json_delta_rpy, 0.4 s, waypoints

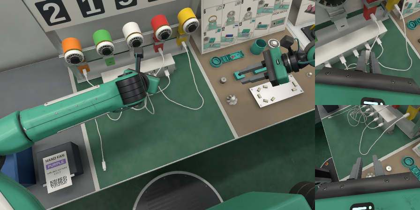R 470 -329 180, 26 72 -65, 94 -35 -1, 27. L 599 -24 144, 52 -41 -75, -62 -79 0, 11. Base. Camera 253 84 766, 34 -15 -93, -34 -94 3

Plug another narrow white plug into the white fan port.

{"left": {"position": {"x": 34.6, "y": 9.9, "z": 1.6}, "rotation": {"roll": -3.1, "pitch": -4.3, "yaw": 25.9}, "grip": 0.00}}
